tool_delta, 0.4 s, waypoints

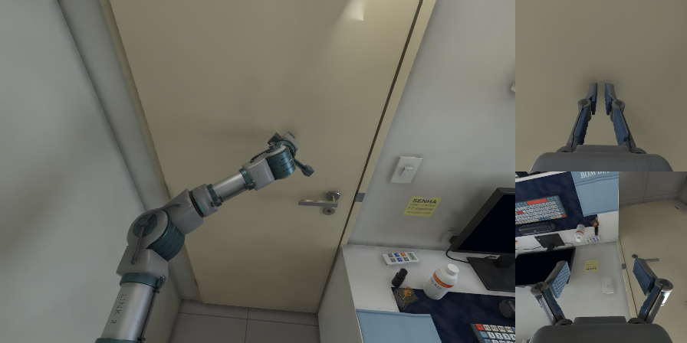R 464 358 196, 6 95 32, -98 0 19, 96. L 95 400 684, 21 25 95, -65 76 -6, 12. Base. Head 11 38. Camera 1739, 0 62 79, 100 0 0

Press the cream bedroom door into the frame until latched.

R502500498500500500500 L498500413500500500579 B501500500
